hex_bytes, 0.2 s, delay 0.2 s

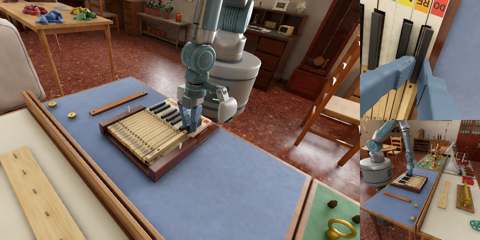R 84 410 501, 7 100 -6, 75 -9 -66, 10. Base. Camera 1196, 6 60 80, 100 -10 0

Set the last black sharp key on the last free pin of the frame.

8017FE80E800800800FFF800800800
